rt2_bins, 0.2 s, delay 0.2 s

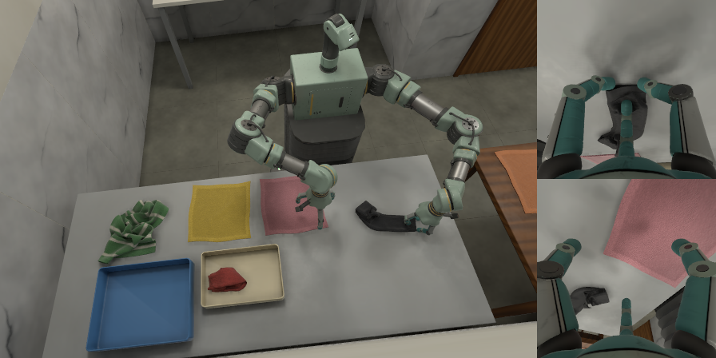R 498 -103 919, 0 1 -100, -100 0 0, 135, tips 0 -75 147, 65 38 147, -66 38 147. L 566 293 817, -3 -11 -99, 95 30 -6, 37, tips 0 26 147, 24 -13 147, -22 -12 147. Base. Camera 955 -269 2029, -48 0 -88, 9 99 -5

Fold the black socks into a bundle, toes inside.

0 128 128 128 128 128 128 13 128 128 128 128 128 128 128 128 128 128 126 128 128 128 128 215 128 126 128 127 129 128 130 130 128 128 128 128
